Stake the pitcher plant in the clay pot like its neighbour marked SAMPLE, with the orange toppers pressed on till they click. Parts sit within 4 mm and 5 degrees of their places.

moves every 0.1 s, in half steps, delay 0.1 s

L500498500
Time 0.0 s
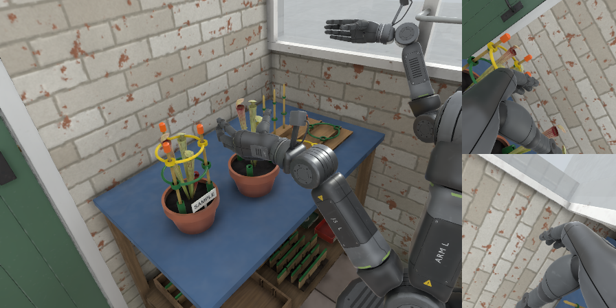C534 R583567527402487488487509599096t515488623i521606624m504606625r487607622l472604602e651634463 L500588414488492599599490511096t515512623i521394624m504394625r487393622l472396602e571642327

B499503500
R500498500 B498511501
B496522503
B493534504
B491543505
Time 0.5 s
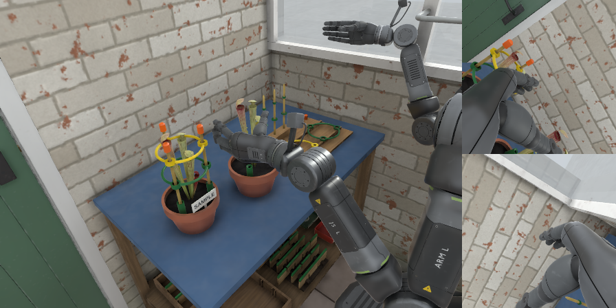C534 R580568523402487487486509599096t515488623i521606624m504606625r487607622l472604602e648634460 L497588409487492599599490512096t515512623i521394624m504394625r487393622l472396602e569642323

B489551506
B488557507
B487562508
B488562508
B487563507
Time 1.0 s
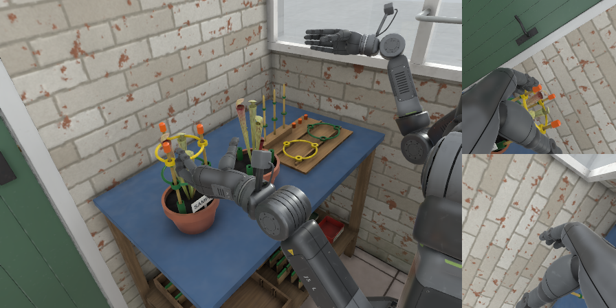C534 R558567496402487485484509598096t515488623i521606624m504606625r487607622l472604602e629634437 L478588380485492598598490514096t515512623i521394624m504394625r487393622l472396602e554642298

B488560507
B488556507
B490550506
B491543505
B494532504
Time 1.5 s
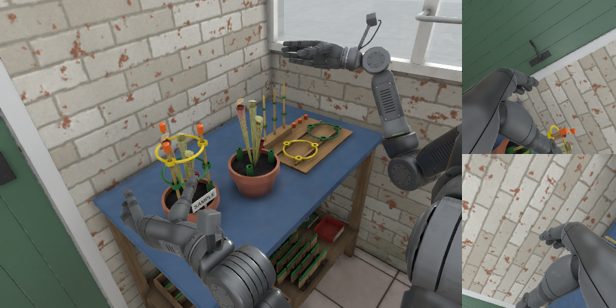C534 R537567469402487482481509598096t515488623i521606624m504606625r487607622l472604602e609634411 L460588351482492598598490517096t515512623i521394624m504394625r487393622l472396602e537642270

B496521503
B498510501
hold
hold
hold
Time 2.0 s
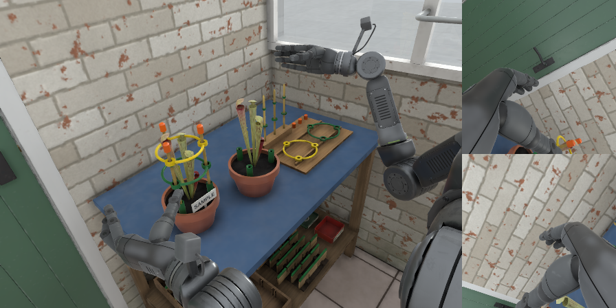C534 R532567463403487482481509598096t515488623i521606624m504606625r487607622l472604602e603634403 L456588344482492598598490517096t515512623i521394624m504394625r487393622l472396602e532643262

hold
hold
hold
hold
hold
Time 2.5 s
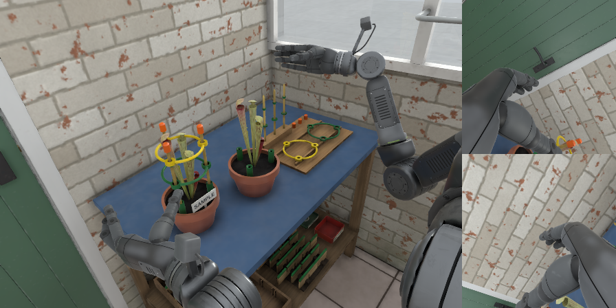C534 R532567463403487482481509598096t515488623i521606624m504606625r487607622l472604602e603634403 L456588344482492598598490517096t515512623i521394624m504394625r487393622l472396602e532642262

R502502501 L502502501e506506510
R499514502e510514506 L499514502e518526540
R499530502e518530513 L499528502e529548567
R499538502e521540516 L499536502e529558574
R502530501e516536516 L502528501e522548566
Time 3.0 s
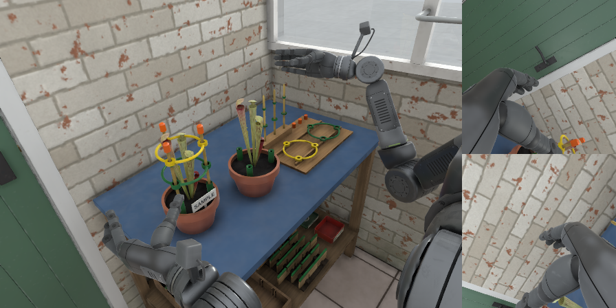C534 R532571463402487482481509598096t515488623i521606624m504606625r487607622l472604602e605637404 L456592344482492598598490517096t515512623i521394624m504394625r487393622l472396602e535647268

Re514518512 Le516528553
R501498498
hold
hold
hold
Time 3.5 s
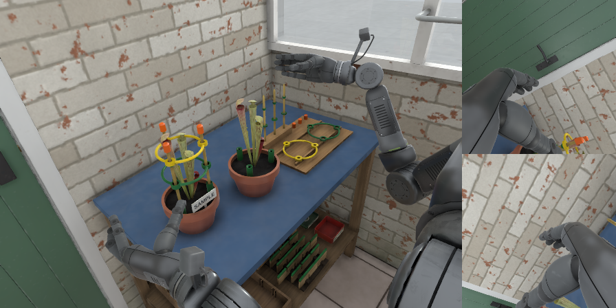C534 R532574463403487482481509598096t515488623i521606624m504606625r487607622l472604602e607641406 L456594344482492598598490517096t515512623i521394624m504394625r487393622l472396602e539653278

hold
Rm500499500
Ri498500500m500485500r500492501l500499501
Ri496500500m500453485r500462496l502480507
Ri495500500m501445465r502437471l505448498
Rm502459453r502447450l507438471
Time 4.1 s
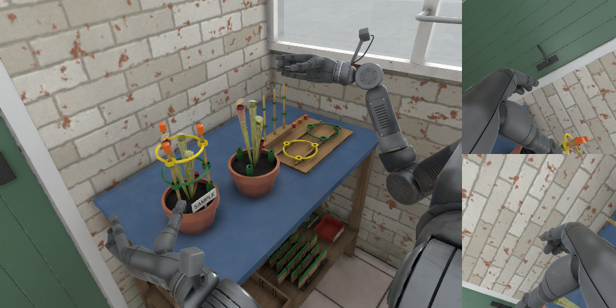C534 R532574463403487482481509598086t515488623i518605624m504572618r487580621l473592608e607641406 L456595344482492598598490517096t515512623i521394624m504394625r487393622l472396602e539653278

Ri498500500m502483465r502474452l505459452
Rm501495483r501496473
Rl500500483
Rr500500497
R502500505499500497500t500505501i500495501m500500499l501501498
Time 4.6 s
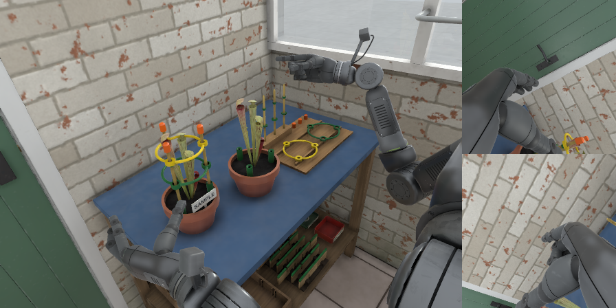C534 R532574463403487482481509598072t515488623i515605624m506544575r490540567l478538561e607641406 L456595344482492598598490517096t515512623i521394624m504394625r487393622l472396602e539653278

R505502512500502491500t500511501i500489501r500500499
R507506525503504483500t500512501i500488501 L500498500
R512510536502506476500t500513500i500487500
R515514547502508469500t500512500i500487500
R518516554500508463500t500513500i500487500
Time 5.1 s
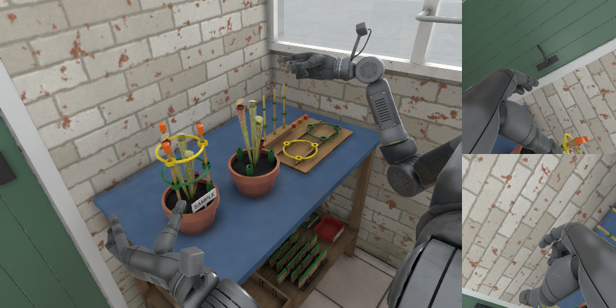C534 R533575467401497484484510598052t515501624i516591625m506544574r490540566l479539560e610639411 L456595344482492598598490517096t515512623i521394624m504394625r487393622l472396602e539653278

R518516558501508462500t500513500i500487500
R518516558502508460500t500512500i500488500
R515516559502510460500t500510500i500488500
R516516557502510460500t500509500i500489500
R516518557501510462500t500509500i500496500
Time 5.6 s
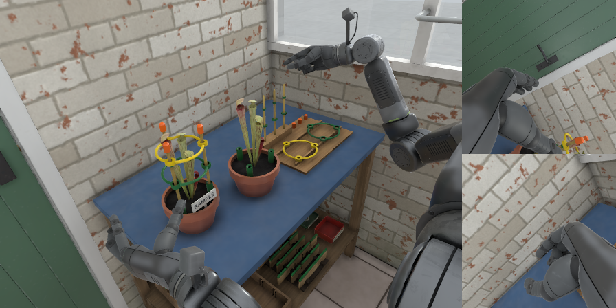C534 R538582483405531492495512599021t515521624i516569625m506544574r490540566l479539560e615628425 L456594344482492598598490517096t515512623i521394624m504394625r487393622l472396602e539653278

R516518557502508460500t500508500i500495500
R513518558504508461500t500504499i500493499l500500499
R513516558504510461500t502519493i503476492m500500498r500500498l500500498
R513518558502510460500t500501500i500499500m500500501r500501500l500499500
R513518558502510460500t501515495i502488495m500500499r500500499l500500499
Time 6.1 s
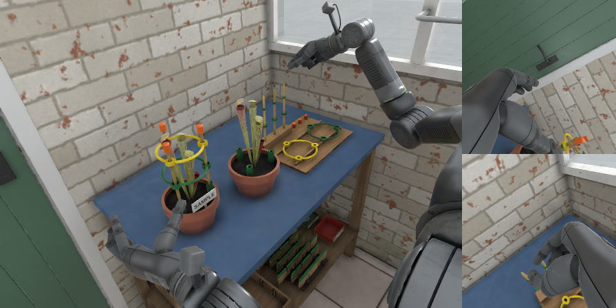C534 R542588497420560499506509599000t516537621i517551622m506544573r490540565l479539559e617616434 L456595344482492598598490517096t515512623i521394624m504394625r487393622l472396602e539653278

R513518558502510460500t499492503i498512504m500500501r500500501l500500501
R511518557502510460500t499494502
R512520555504508461500
R512524555503508463500
R512534548503508467500i500501500
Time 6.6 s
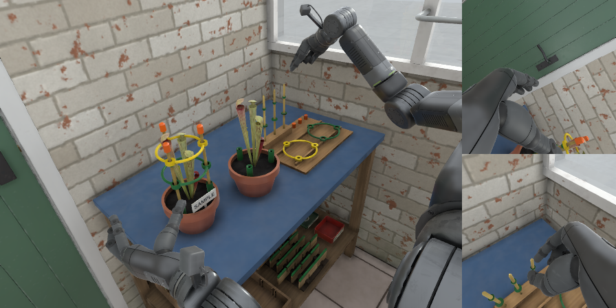C534 R545594512444583505515504599007t515531624i515562626m506544574r490540566l478539560e613603441 L456595344482492598598490517096t515512623i521394624m504394625r487393622l472396602e539653278

R507548536502506476500
R503552520502504485500
R501544507
R500528500
R501514498
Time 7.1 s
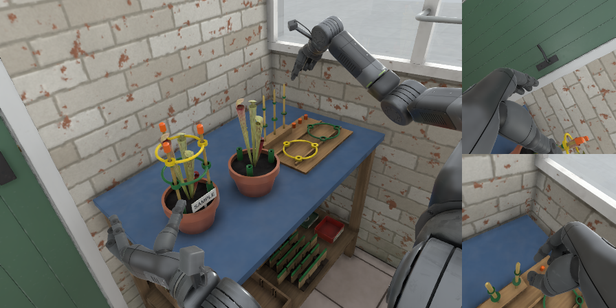C534 R547605519458590508519500598007t515531624i516562626m506544574r490540566l478539560e610601441 L456595344482492598598490517096t515512623i521394624m504394625r487393622l472396602e539653278

hold
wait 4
R500494496
hold
hold
hold
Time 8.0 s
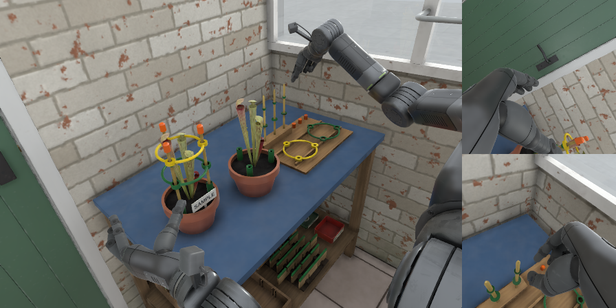C534 R547606519458590508519500598007t515531624i516562626m506544574r490540566l478539560e611602441 L456595344482492598598490517096t515512623i521394624m504394625r487393622l472396602e539653278

R491506504501500498500
R482516508
R475524511
R474526513
R478524510
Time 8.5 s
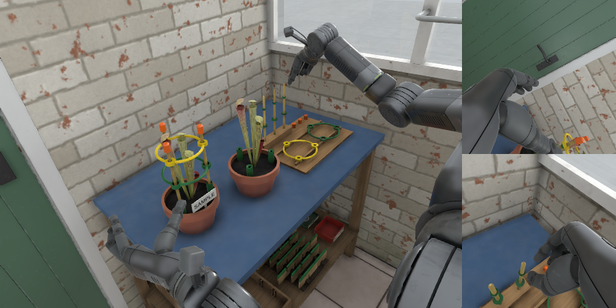C534 R544610521459591508519500598007t515531624i516562626m506544574r490540566l478539560e609602441 L456595344482492598598490517096t515512623i521394624m504394625r487393622l472396602e539653278

R481522505
R485518503500500500500
R488514500
R492508498
R497502498
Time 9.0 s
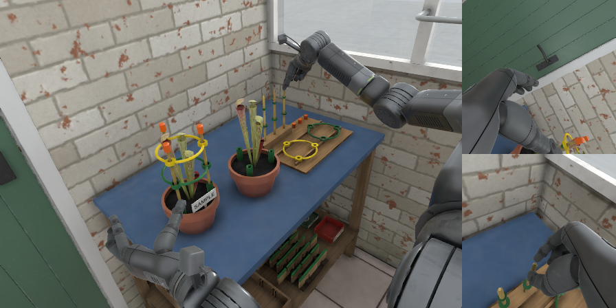C534 R540615522459591508519500598007t515531624i516562626m506544574r490540566l478539560e605602440 L456595344482492598598490517096t515512623i521394624m504394625r487393622l472396602e539653278

hold
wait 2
Rt500505500i500495500
hold
Ri500494500
Rt500504500i501494500
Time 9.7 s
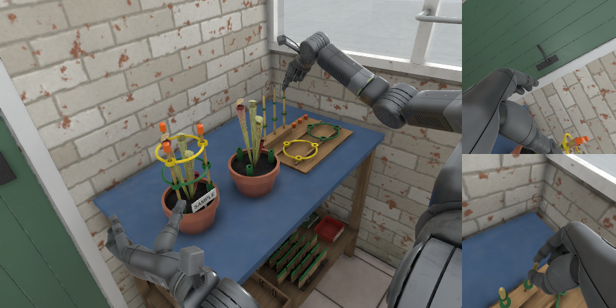C534 R540615522459591508519500598002t515534624i516559626m506544574r490540566l478539560e605602440 L456595344482492598598490517096t515512623i521394624m504394625r487393622l472396602e539653278

Rt500504500i501494500
Rt500501500i500497499
Rt501505498i501494497m500500499r500500499l500500499
Rt501507497i501492496m500500497r500500497l501500497
Rt501510497i501493497
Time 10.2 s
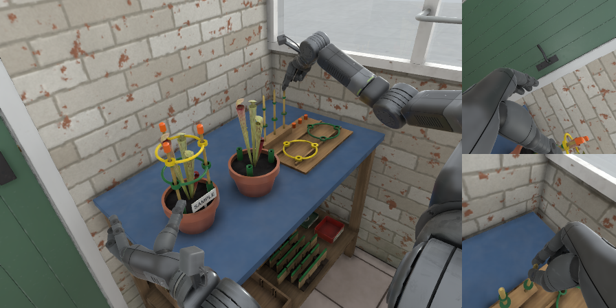C534 R540615522459591508519500598000t515535625i516554626m506544574r490540566l478539560e605602440 L456595344482492598598490517096t515512623i521394624m504394625r487393622l472396602e539653278

Rt500510498i501491498m500500497r500500497l501501497
Rm500500497r500500497l501500498
Rt501508498i502489497m500500497l500500498
Rm500500497r500500497l500500498
R501494498
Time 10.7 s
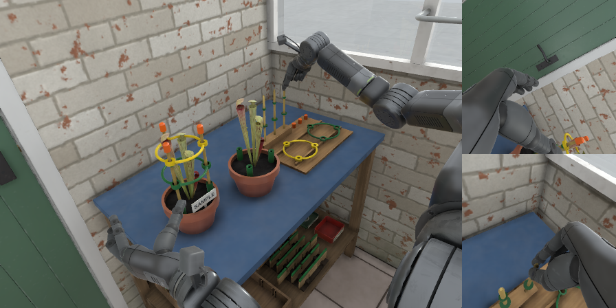C534 R540615522459591508519500598000t515537625i516554626m506544570r490540561l479540556e605602440 L456595344482492598598490517096t515512623i521394624m504394625r487393622l472396602e539653278

R501480498i501491497m500500497r500501498l500501498
R501462498
R499446497
R501438494m500501499r500501499l500501499
R506434481500496500500
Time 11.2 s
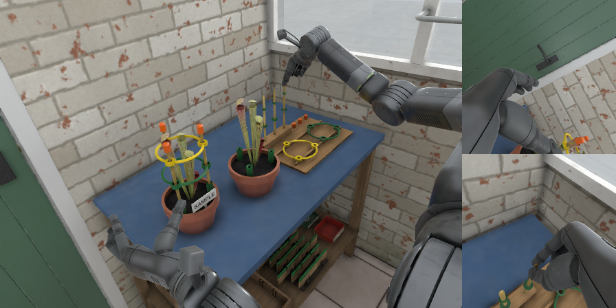C534 R540610522459591508519500598000t515536625i516554626m506544566r490541558l479540553e604599441 L456595344482492598598490517096t515512623i521394624m504394625r487393622l472396602e539653278

R512432463500490500500e519484511
R513432436500482500500
R508438417500476500500
R485442404498470499500
R461448407498466499500
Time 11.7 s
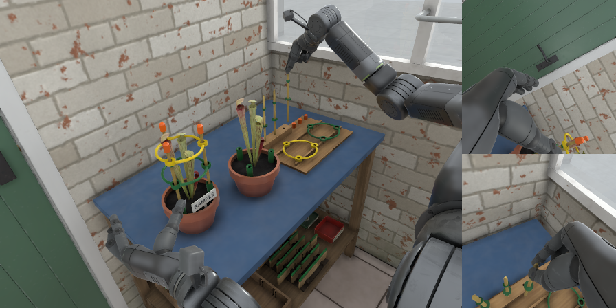C534 R542594512458591504509500600000t515536625i516554626m506545565r490542558l478541552e608597442 L456595344482492598598490517096t515512623i521394624m504394625r487393622l472396602e539653278

R437450413498464499500
R426454419500466500500
R420454422500466500500
R422454423500466500500
R419460424500466500500
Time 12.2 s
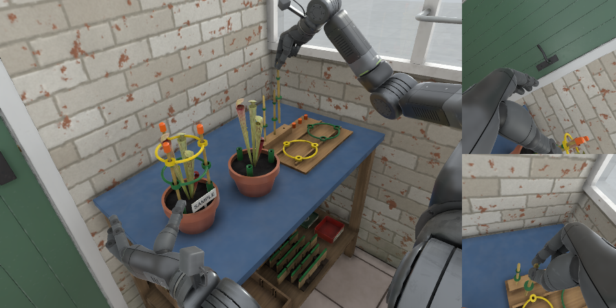C534 R528583491459591493482500598000t515536625i516554626m506545565r490542558l478541552e601595441 L456595344482492598598490517096t515512623i521394624m504394625r487393622l472396602e539653278

R417470423500468500500
R413482426500468500500
R412492429499470502500
R420504434499474502500
R432512441500482500500
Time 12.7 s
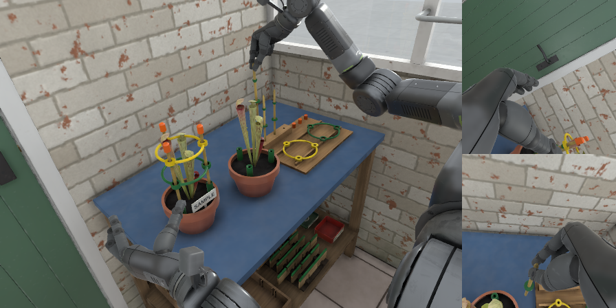C534 R508577472463591482456500590000t515536625i516554626m506545565r490542558l478541552e587590437 L456595344482492598598490517096t515512623i521394624m504394625r487393622l472396602e539653278

R449518448500488500500
R461522455
R475520463
R484516472e497512494
R493510484500498500500
